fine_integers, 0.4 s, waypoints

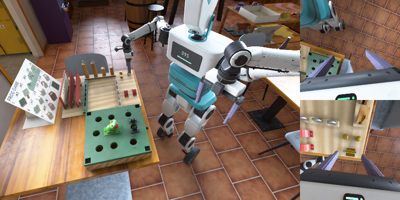R 163 -540 79, 0 0 -100, -47 -88 0, 94. L 319 304 419, 0 0 -100, 0 100 0, 128. Base. Camera 807 465 939, -46 -51 -73, -76 65 2
16347,-53981,7924,-30466,7536,-14,9411,31896,30357,41887,9,31404,-5,12800,0,0,0

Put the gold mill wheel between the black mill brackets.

16055,-54168,2797,-30560,7420,-45,9411,31902,30365,41844,7,31410,-1,12800,-1,1,0
